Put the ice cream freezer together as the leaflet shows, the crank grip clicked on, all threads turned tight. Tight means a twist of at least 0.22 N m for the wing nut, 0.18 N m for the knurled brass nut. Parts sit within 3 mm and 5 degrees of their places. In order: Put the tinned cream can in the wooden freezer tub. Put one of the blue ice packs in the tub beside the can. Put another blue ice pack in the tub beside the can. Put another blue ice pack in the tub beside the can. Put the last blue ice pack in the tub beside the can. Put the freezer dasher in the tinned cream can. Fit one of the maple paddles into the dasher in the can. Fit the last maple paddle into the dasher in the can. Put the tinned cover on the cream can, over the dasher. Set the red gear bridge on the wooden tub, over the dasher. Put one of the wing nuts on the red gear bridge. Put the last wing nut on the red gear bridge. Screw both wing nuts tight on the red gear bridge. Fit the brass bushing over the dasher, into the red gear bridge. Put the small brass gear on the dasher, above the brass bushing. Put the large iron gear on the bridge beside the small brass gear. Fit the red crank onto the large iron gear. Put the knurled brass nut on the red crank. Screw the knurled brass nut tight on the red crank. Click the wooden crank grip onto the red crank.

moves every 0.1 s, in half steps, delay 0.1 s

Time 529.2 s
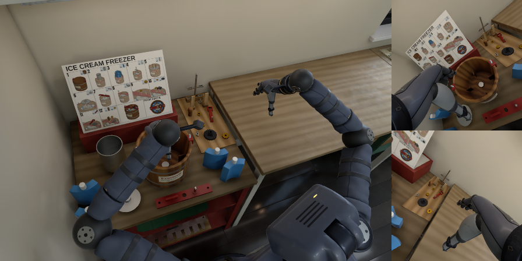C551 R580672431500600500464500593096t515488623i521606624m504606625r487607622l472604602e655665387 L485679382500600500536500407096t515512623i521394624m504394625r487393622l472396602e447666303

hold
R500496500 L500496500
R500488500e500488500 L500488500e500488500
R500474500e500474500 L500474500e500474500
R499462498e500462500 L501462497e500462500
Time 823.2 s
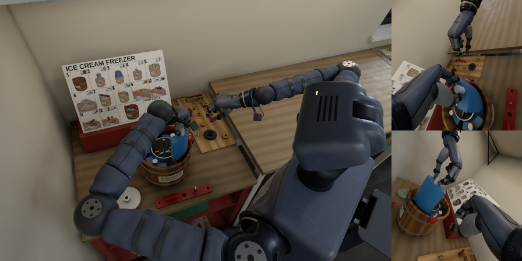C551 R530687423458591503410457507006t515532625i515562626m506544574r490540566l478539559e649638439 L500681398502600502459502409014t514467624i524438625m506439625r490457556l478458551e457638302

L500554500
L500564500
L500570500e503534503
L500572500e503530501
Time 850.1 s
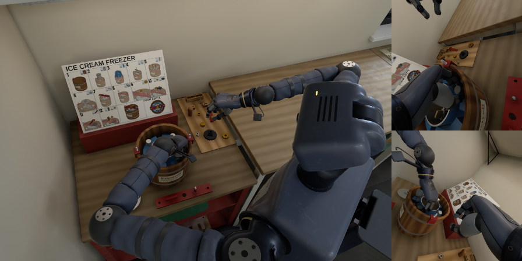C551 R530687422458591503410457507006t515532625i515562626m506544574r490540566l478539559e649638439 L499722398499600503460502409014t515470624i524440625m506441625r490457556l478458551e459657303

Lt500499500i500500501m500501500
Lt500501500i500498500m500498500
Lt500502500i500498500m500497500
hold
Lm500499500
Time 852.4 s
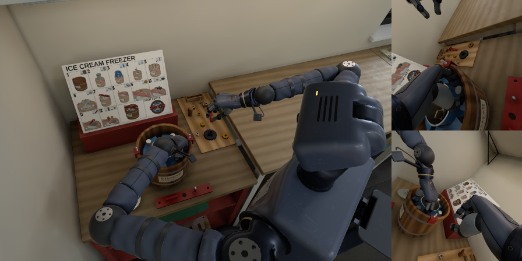C551 R530687422458591503410457507006t515532625i515562626m506544574r490540566l478539559e649638439 L500722398500600502459502409026t515473624i524432625m506432625r490460566l479461559e459657303

L503498495499506498500t500502501i500499500r500500501
L503498495t500504501r500500501
L501500497499502498500i500499500
Lt500501500
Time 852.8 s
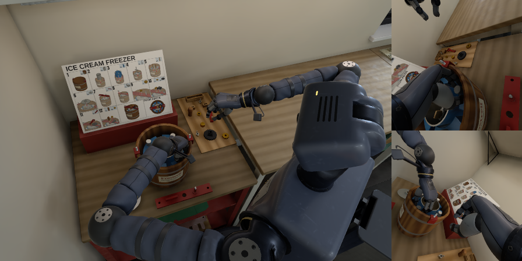C551 R530687422458591503410457507006t515532625i515562626m506544574r490540566l478539559e649638439 L500722397501600502457502410028t515475624i524432625m506432625r490460566l479461560e459657303

hold
Lt500494500i500505500m500504501
hold
Li500505500m500504500
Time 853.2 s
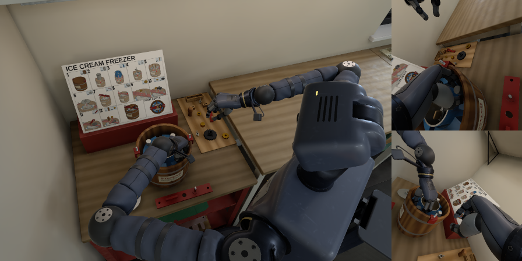C551 R530687422458591503410457507006t515532625i515562626m506544574r490540566l478539559e649638439 L500722397501600502456502410023t515472625i524434625m506434625r490460566l479461560e459657303

Lt500496500i500505500m500506500
Lt500501500i500505500
Lt500501500i500505500m500501500
Lt500493498i500502499m500502498l500500499
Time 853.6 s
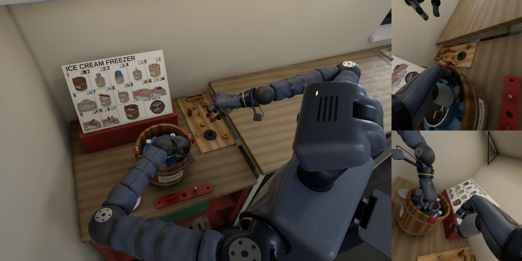C551 R530687423458591503410457507006t515532625i515562626m506544574r490540566l478539559e649638439 L500722397501600502456502410017t515471625i524439626m506438626r490460566l479461560e459657303

Lt501486496i499503498m500504497r500500497l500500498
Lt501484495i499505497m500506497l501500497
Lt501489497i499505498m500505498r500500497
Lr500500497l501499497
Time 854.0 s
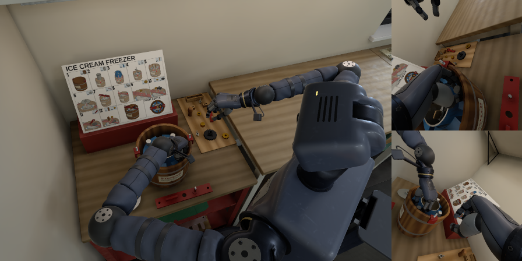C551 R530687422458591503410458507006t515532625i515562626m506544574r490540566l478539559e649638439 L500722397501600502456502410014t515468624i524439625m506438625r490460563l479461557e459657303

Lr500500497
Lr500500497l501500498
Lr500500497l500500498
hold
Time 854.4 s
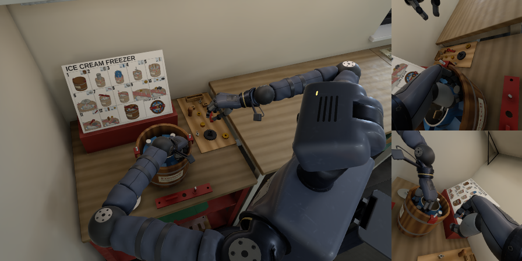C551 R530687422458591503410457507006t515532625i515562626m506544574r490540566l478539559e649638439 L500722397501600502456502410014t515468624i524439625m506438625r491460560l479461554e459657303

Lr500499497l500499498
hold
hold
Lr499499499l500499499
hold
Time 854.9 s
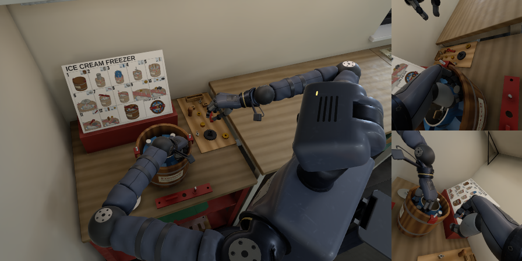C551 R530687422458591503410457507006t515532625i515562626m506544574r490540566l478539559e649638439 L500722397501600502456502410014t515468624i524439625m506438625r490459557l479460552e459657303

hold
Lr500498499l500499499
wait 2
L498500501
L496502499501500497500
L496502499501500496500
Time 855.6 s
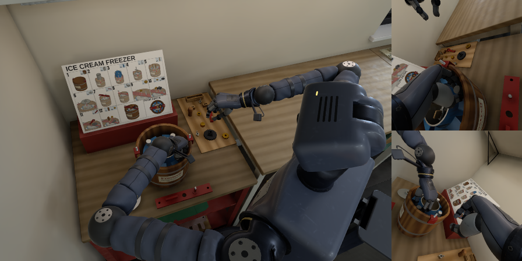C551 R530687422458591503410457507006t515532625i515562626m506544574r490540566l478539559e649638439 L500722397501600502456502410014t515468624i524439625m506438625r490457556l478458551e459657303

L496500499
L496500501499500498500t501488497m500506498
L499500503499498498500t501489497m500505498
L499500503500496500500
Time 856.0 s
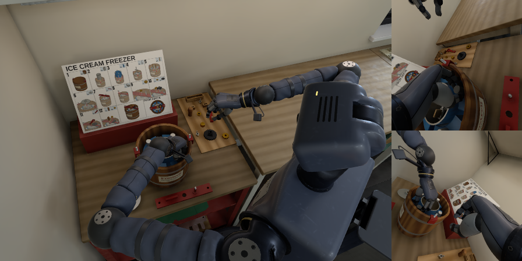C551 R530687422458591503410457507006t515532625i515562626m506544574r490540566l478539559e649638439 L499722397503600502457503410014t515468624i524439625m506438625r490457556l478458551e459658302

L499500503500494500500
L499500503500492500500t502488497m500506498
L499500503500492500500
L499502503500494500500
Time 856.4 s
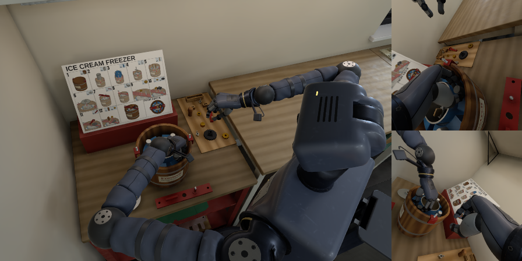C551 R530687422458591503410457507006t515532625i515562626m506544574r490540566l478539559e649638439 L499722397503600502461503408014t515468624i524439625m506438625r490457556l478458551e459658302

hold
L502502499t502486496i499506498m499507497
L504502501501500502500t502485495i499507498m499508497
L505502503499500504500
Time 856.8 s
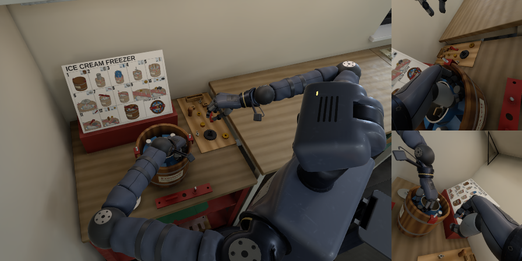C551 R530687422458591503410457507006t515532625i515562626m506544574r490540566l478539559e649638439 L499722397503600502463503407014t515468624i524439625m506438625r490457556l478458551e459658302

L507502502499500504500
Lm500507497
hold
hold
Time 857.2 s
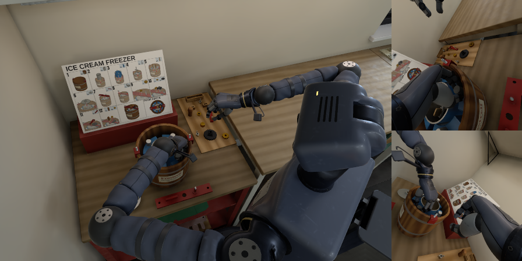C551 R530687422458591503410457507006t515532625i515562626m506544574r490540566l478539559e649638439 L500722397501600502463502407014t515468624i524440625m506439625r490457556l478458551e459657303

L501500502t501492498i499503499m500503499
Lt499500500i499500500m499500500
Lt500501500i500498500m500498500
Lt500501500i500498500m500498500
hold
Lm500499500
Lt501501499i500497500m500497500
hold
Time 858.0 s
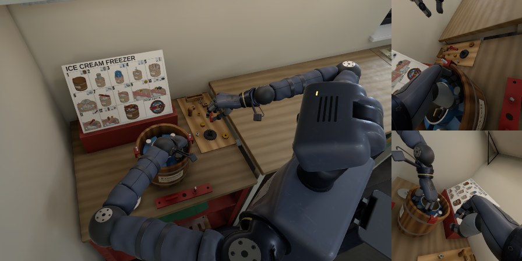C551 R530687422458591503410457507006t515532625i515562626m506544574r490540566l478539559e649638439 L500722398501600502463502407021t515473624i524438625m506436625r490457556l478458551e459657303

Lm500498500
hold
Lt500502500i500496500m500497500r500501502l500501501
Lt500503500r500502506l501502505
Lm501497500r500501504l500502504
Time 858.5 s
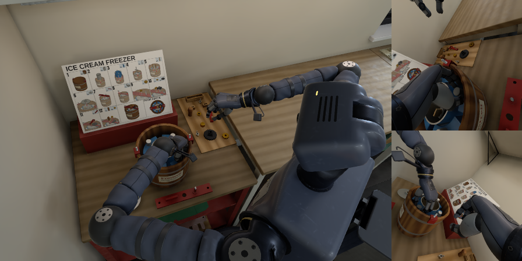C551 R530687422458591503410457507006t515532625i515562626m506544574r490540566l478539559e649638439 L500722398501600502463502407026t515475624i524433625m506433625r490458557l478459551e459658303

Lt500500501r500501503l501502504
Lr500502504l500501504
hold
Li500499501r500501503
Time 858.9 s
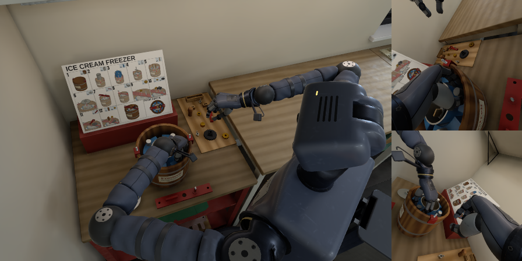C551 R530687422458591503410457507006t515532625i515562626m506544574r490540566l478539559e649638439 L500722398501600502463502407029t515476625i524432625m506431625r490460564l478461558e459658303

Lr500500502l500500502
hold
Lt500503500i500498500m500497500r500499501
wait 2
Li500499500
Lt500503500i500497500m500497500
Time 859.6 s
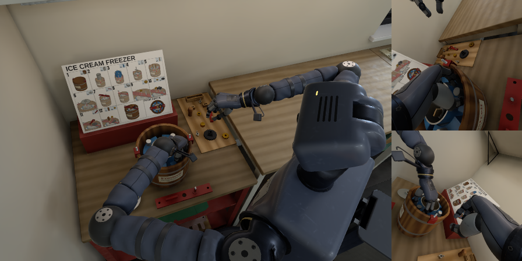C551 R530687422458591503410457507006t515532625i515562626m506544574r490540566l478539559e649638439 L500722398501600502463502407035t515478625i524429626m507428625r490460566l478461560e459658303

L497500499502502499500
L495500497503506497500t500505500i500495500m500495500
L493500498503506497500
L493500498501506497500t500505500i500495500m500495500
L495500497501506497500
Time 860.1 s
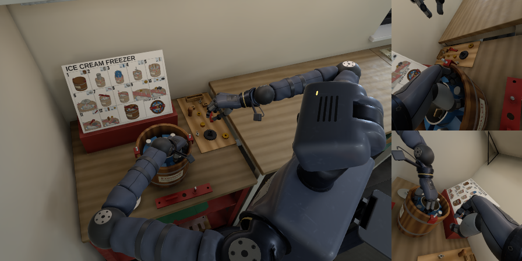C551 R530687422458591503410457507006t515532625i515562626m506544574r490540566l478539559e649638439 L499722398502600503460504408044t515483625i524424626m507423625r490460566l478461560e459658302

L495500497504504499500t500506500i500495500m500495500
L496500499504504499500
L495500497501506497500t500506500i500494500m500495500
L495500497501506497500
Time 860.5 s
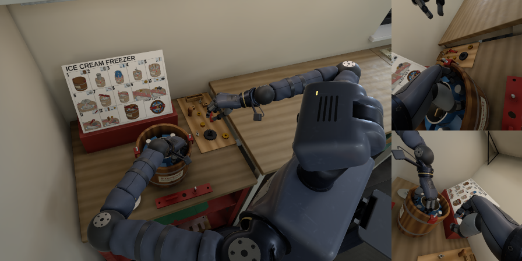C551 R530687422458591503410457507006t515532625i515562626m506544574r490540566l478539559e649638439 L498722397504600505457506410055t515488625i524419626m507418625r490460566l478461560e459659300

L496500499503506497500t500505500i500495500m500495500
L496500499503506497500
L495500497501506497500t500505500i500495500m500495500
L495500497501504497500
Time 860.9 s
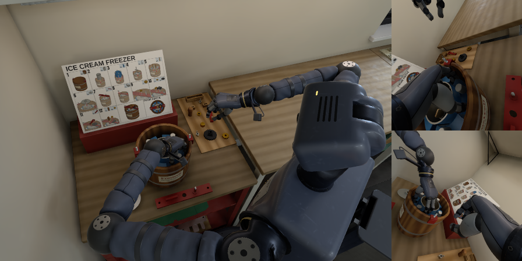C551 R530687422458591503410457507006t515532625i515562626m506544574r490540566l478539559e649638439 L497722397506600506453509412066t515494625i524413626m507413625r490460566l478461560e459660299

L495500497501504497500t500505499i500495499m500495500
L495500497504506499500
L495498497504506499500t500505500i500495500m500495500
L495500497501506497500
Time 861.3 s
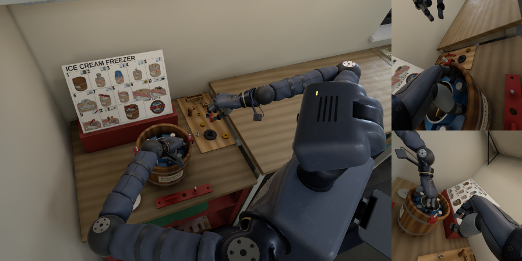C551 R530687422458591503410457507006t515532625i515562626m506544574r490540566l478539559e649638439 L496722397508599508449511414076t515499624i524408625m507407625r490460566l478461560e459661298

L496502499501504497500
L498506501
L500510500
L500512500
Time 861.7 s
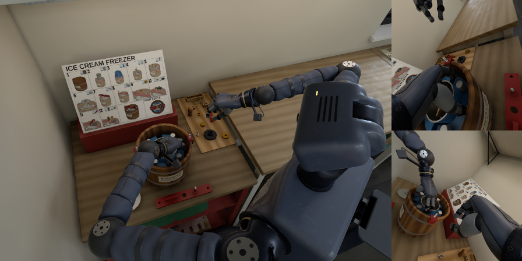C551 R530687422458591503410457507006t515532625i515562626m506544574r490540566l478539559e649638439 L495723396510599509447512416083t515502625i524404626m507404625r490460566l478461560e459663297

L500512500e501500502
L500510500
L500506500
L500504500t500501500
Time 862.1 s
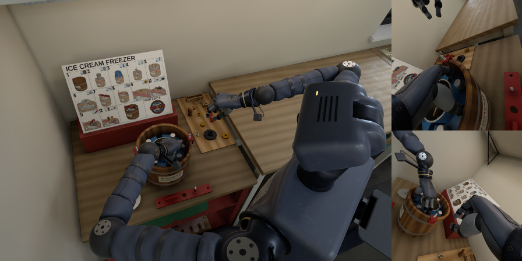C551 R530687422458591503410457507006t515532625i515562626m506544574r490540566l478539559e649638439 L495725397510599509447512416083t515502625i524404626m507404625r490460566l478461560e459663298

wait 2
L501502502m499499501
L503504503
L504504505
L502504506
